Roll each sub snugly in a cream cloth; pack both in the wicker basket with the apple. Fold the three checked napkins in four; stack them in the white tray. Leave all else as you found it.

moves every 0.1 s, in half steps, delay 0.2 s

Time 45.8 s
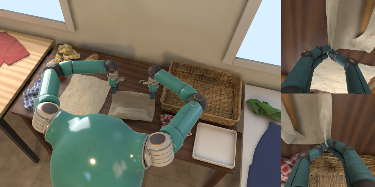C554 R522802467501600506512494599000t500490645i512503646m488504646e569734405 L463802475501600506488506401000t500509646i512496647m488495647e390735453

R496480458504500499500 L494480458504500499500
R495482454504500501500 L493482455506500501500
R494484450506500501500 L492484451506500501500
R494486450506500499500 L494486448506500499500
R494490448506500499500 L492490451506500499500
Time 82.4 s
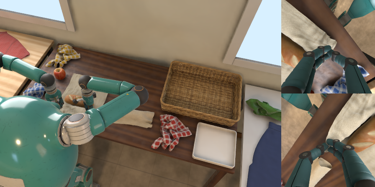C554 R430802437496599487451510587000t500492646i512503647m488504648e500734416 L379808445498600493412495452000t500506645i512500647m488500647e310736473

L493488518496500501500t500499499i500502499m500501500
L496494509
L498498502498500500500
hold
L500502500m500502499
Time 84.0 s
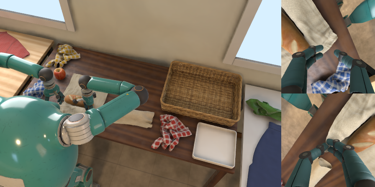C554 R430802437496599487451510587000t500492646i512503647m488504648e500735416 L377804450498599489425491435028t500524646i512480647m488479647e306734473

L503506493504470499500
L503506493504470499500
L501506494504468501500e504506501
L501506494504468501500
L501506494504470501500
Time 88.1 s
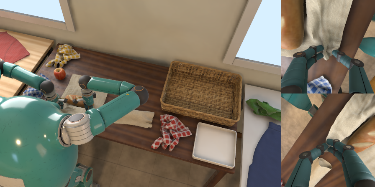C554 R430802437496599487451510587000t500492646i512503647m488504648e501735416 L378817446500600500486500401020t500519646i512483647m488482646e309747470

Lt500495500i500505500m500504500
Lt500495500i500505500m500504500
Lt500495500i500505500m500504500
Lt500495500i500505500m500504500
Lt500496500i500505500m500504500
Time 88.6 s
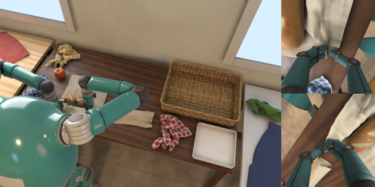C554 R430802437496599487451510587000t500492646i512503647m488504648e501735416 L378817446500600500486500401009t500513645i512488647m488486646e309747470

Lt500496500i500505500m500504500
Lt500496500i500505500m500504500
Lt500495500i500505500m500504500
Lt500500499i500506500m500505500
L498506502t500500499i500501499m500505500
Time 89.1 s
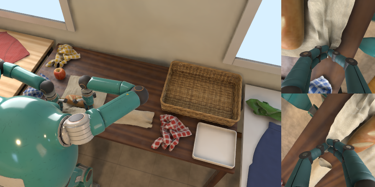C554 R430802437496599487451510587000t500492646i512503647m488504648e501735416 L378817446500600500486500401000t500507646i512494647m488492647e309747470

Lt500500499m500506500
Lm500506500
Lt500497499i500504499m500502499
Lt500493497i500507498m500503498
Lt500492497i500507498m500504497
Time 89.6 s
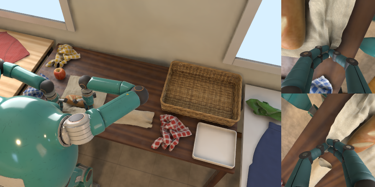C554 R430802437496599487451510587000t500492646i512503647m488504648e501735416 L378817446500600501486501401000t500509646i512495647m488496647e308747470

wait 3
L498506502
hold
hold
L499506504
hold
L499506504
L499506504
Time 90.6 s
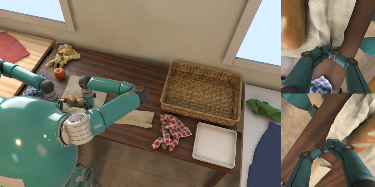C554 R430802437496599487451510587000t500492646i512503647m488504648e501735416 L378817446500600500486500401000t500508645i512496647m488496646e308747470

hold
L499506506
hold
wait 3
L498498502
L496492503498502502500
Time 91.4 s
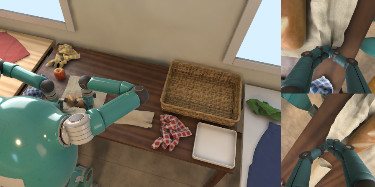C554 R430802436496599487451510587000t500492646i512503647m488504648e501735416 L378817447500600500486500401000t500508645i512496647m488496646e308747470

L496482503494504501500
L496474503494504501500
L496470503494504501500
L495472503492504502500
L493474507493504504500
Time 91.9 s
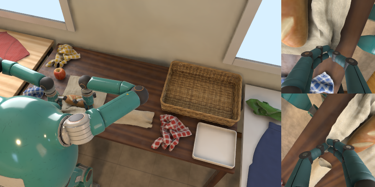C554 R430802437496599487451510587000t500492646i512503647m488504648e501735416 L378814447499600497484497401000t500507645i512496647m488496646e308744471

L494474511493506504500
L495474515492506502500
L495478517492504502500
L495482517492504502500i500506497
L496488513
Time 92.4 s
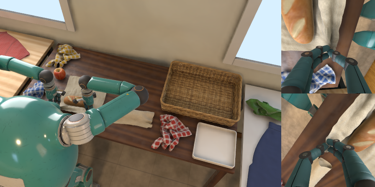C554 R430802437496599487451510587000t500492646i512503647m488504648e501735416 L376806450497599490479489403000t500507645i512496647m488496646e306739472

L497494507
hold
hold
hold
hold
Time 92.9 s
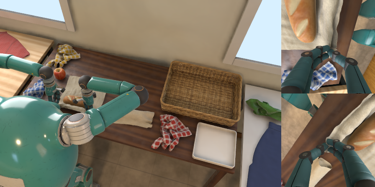C554 R430802437496599487451510587000t500492646i512503647m488504648e501735416 L375803452497599487478487403000t500507645i512496647m488496646e305736472

R502498508498500500500 L502498508496500501500
R503496518494502501500 L503496518494500501500
R506494529492504502500 L503494528493500504500
R507492537488504502500 L505492534489502504500
R510494541488506502500 L507494535488502502500
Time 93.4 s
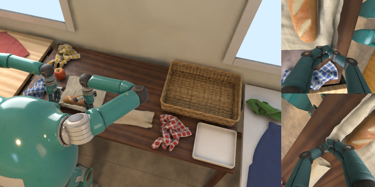C554 R430802439495599484452512587000t500492646i512503647m488504648e500734417 L376803454496599484478484404000t500507645i512496647m488496646e305736472

R510496541488506502500 L507496537488500502500
R510500541486506501500 L507498537487500505500
R510502541486506501500 L507500537487500505500
R510504541486506501500 L509504537487500505500
R512506540486506501500 L509506537487500505500
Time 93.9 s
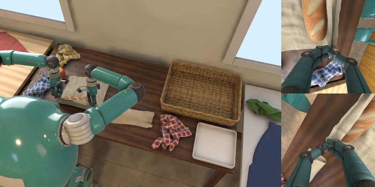C554 R432800450492596472457522587000t500492646i512503647m488504648e497734420 L377801464492596472478471407000t500507645i512496647m488496646e308735473

R510508541484506501500 L509508535487500505500
R512510538484506501500 L509508535485500505500
R511516537484508501500 L509514535485500505500
R511522535484508501500 L509520533485500505500
R510530531484508499500 L507526527485500505500
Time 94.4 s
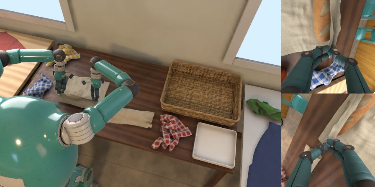C554 R435802460489591459461534586000t500492646i512503647m488504648e489736426 L380803473488591459480458412000t500507645i512496647m488496646e316737474

R507534525485506499500 L506530521486500503500
R505538515487506498500 L505534513489500504500
R502536508490506500500e466516513 L501536506491500504500
R500532502492504500500 L502530502494500501500
R500524502496502499500 L500522502496500501500
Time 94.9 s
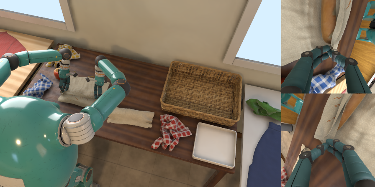C554 R437811466485584447467546582000t500493646i512502647m488504648e478742431 L381811479485584447482445418000t500507646i512496647m488496646e327742474

L500514502
R502504500 L500506500i500506498
R502502500
hold
hold
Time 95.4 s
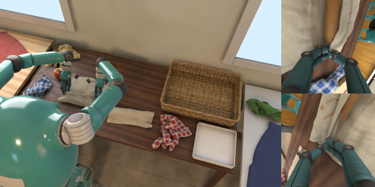C554 R437814466484582445468548581000t500493646i512502647m488504648e474744433 L382814479485582445482443420000t500508646i512497647m488496646e331745473

Rt500503498i500499499m500497498 Lt500498498i500501499m500500499
Rt500495499i500509500m500507499 L500500500500500500500t500507500i500491500m500491501
Rt500489500i500515500m500513499 Lt500512500i500485500m500486501
Rt500488500i500516500m500514499 Lt500512501i500485501m500487501
Ri500511500
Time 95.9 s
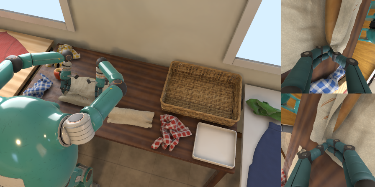C554 R437815466484582445468548582000t500491645i512506647m488506647e474744433 L381815479484582445483443420000t500509645i512495646m488493646e330745473

Rt500496500i500505500m500510501 Li500495500
Rt500499500i500501500m500509502 Lm500498500
Rm500509502
Rm500509502
Rm500510503
Rm500510503
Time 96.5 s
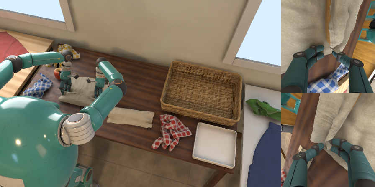C554 R437814466484582445468548582019t500480646i512518647m488515645e474744433 L381815479484582445483443420020t500519646i512482646m488482647e331745473

Rm500511503
Rt500496500i500504500m500516503 Lt500504500i500496500m500496500
R502498502502502498500t500493500i500507500m500520503 L500496502502500500500t500507500i500493500m500493500
R505494503505504497500t500494500m500522503 L499490504508500498500
R507488505511506494500m500520502 L500482508511500496500
R509482506515508491500m500517502 L500478510515500495500
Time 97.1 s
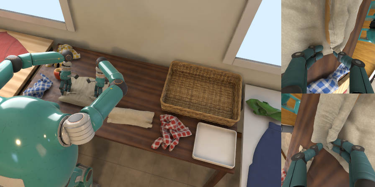C554 R437814466485583446469548582028t500476646i512522647m488521646e475744433 L381814479485583446482444419029t500523646i512478646m488478647e330745473

R508474509516510491500 L502472512519500494500
R506470511520514490500m500498500 L502468512521500494500
R507466513522516488500m500489499 L504466511523500493500
R507464515524516487500m500487499 L507466513525500493500
R506468519526516487500 L507470517527500493500
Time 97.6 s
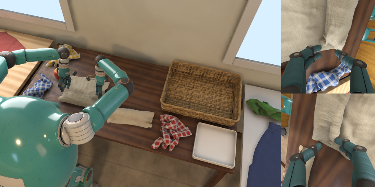C554 R439808469488590459480538590040t500474646i512525647m488538648e483738430 L382808482488590459480457412034t500526646i512475646m488475647e323739474

R507478523524516487500 L508476521527500493500
R510490529520518490500 L507488527525500493500
R511498537517520493500e502486502 L509496535521500492500
R513504546515520493500 L511504547519500494500
R513510557515520493500 L515506556521500494500
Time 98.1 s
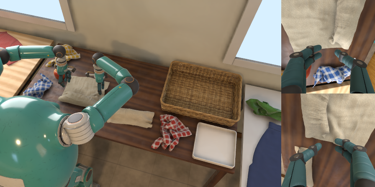C554 R442802476495598483500517599034t500474646i512525647m488526647e489732427 L384801488495599484478483404034t500526646i512475646m488475647e317733475

R515516564515520493500 L517512564521500494500
R516520568515518493500 L516514568521500494500
R514520558513516495500 L514516560517500495500
R511518545511512496500 L511514547511500496500
R507512525 L507508525
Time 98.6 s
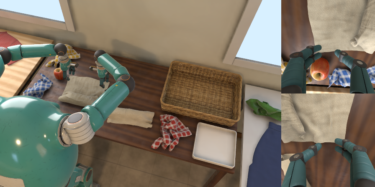C554 R446805492499600496519504598034t500474646i512525647m488526647e484732431 L388804505501600503477503403034t500526646i512475646m488475647e319732476

L502504508504500499500
L500500500
hold
hold
hold
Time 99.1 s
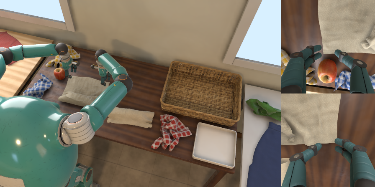C554 R447807497500600500522500597034t500474646i512525647m488526647e481734432 L389805510502600507477507403034t500526646i512475646m488475647e321733476

R496508501t500499500 L493512497498496500500m500499500
R493516504502502500500 L487526496496492501500
R489524504 L481538496492490502500
R491528506502502500500 L483540497492488502500
R495528503502502500500 L489534498
R498524500 L496526499498496500500
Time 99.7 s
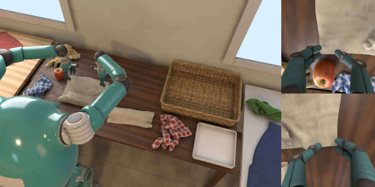C554 R445811497500600501523499597035t500473646i512525647m488526647e480735433 L386811509501600503483503401035t500526646i512475646m488474647e321736475

R500516500 L500518500
R500514500 L500516500
R500510500 L500510500
R500506500
L500506500t500501500
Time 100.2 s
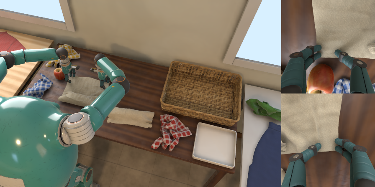C554 R445816498501600502524498597035t500473646i512525647m488526647e478739433 L385817509501600502486502401035t500526646i512475646m488474647e322739474

R500508500
hold
L500504500
Rt500504500i500496500m500495500 Lt500497500i500504500m500504500
R500506498i500495500m500494500 L500504498t500496500i500505500m500505500
R499506496t500505500i500495500 L499504496
R501506496t500504500i500495500m500494500 L497504496t500496500i500505500m500505500
R501506494t500504500i500495500m500494500 L497504496t500496500i500505500m500505500
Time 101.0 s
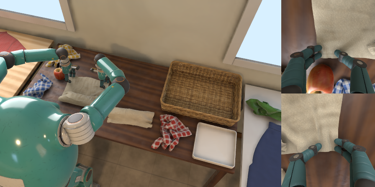C554 R445816498500600502524498597030t500475645i512523647m488523647e478739433 L385817508501600502486502401030t500524645i512477646m488477646e322740474

R499506494t500504500i500495500e504496499 L499504496
R499506496t500504501i500495500m500495500e504494499 L499504496t500497501i500505500m500505500
R499506496t500504501i500495500m500495500 L499504496t500497501i500505500m500504500
R501506494t500504500i500495500m500495500 L499504496t500497500m500504500
Rt500505500i500495500m500495500 L499504496t500496500i500505500m500505500
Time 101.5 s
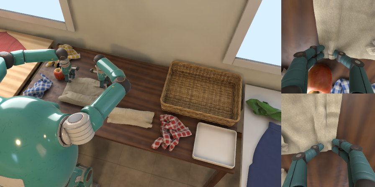C554 R444816496501600502524498597018t500481645i512516647m488516647e479738432 L385817507501600502486502401019t500519645i512483646m488483646e321740474

R501506496t500504500i500495500m500495500 L497504496t500496500i500505500m500505500
R499506494t500504500i500495500m500495500 L497504496i500505500
Rt500504500i500495500m500495500 L499504494t500496500i500505500m500505500
Rt500504500i500495500m500495500 Li500505500m500504500
Rt500504500i500494500m500494500 Lt500497501i500505500m500504500
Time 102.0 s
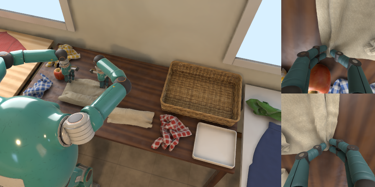C554 R444816495501600502524498597005t500487645i512510647m488509647e480738432 L385817506501600502486502401007t500513645i512490647m488489646e320740474

Rt500505500i500494500m500494500 L498504500t500497501i500505500m500504500
R502508498t500505500i500494499m500494499 Lt500496500i500505500m500504500
Rt500506500i500494499m500495499 Lt500495500i500505500m500505500
Rt500504498i500495498m500495498 Lt500499500m500505500
Rt500508497i500492497m500492497 Lt500498499i500502499m500501499
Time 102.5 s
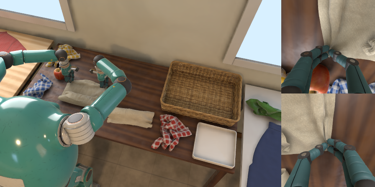C554 R444816495501600502524497597000t500491646i512505648m488504648e480738432 L385817505501600502486502401000t500510646i512496647m488494647e320739474

Rt500508496i500491496m500491496 Lt500494498i500505498m500504498
Lt500491496i500507497m500506497
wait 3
R499500496 L497496496500504502500
R496488493500500500500 L496486493502508502500
R496474491502500500500 L495474487502512500500
R496462489 L494464481502514500500
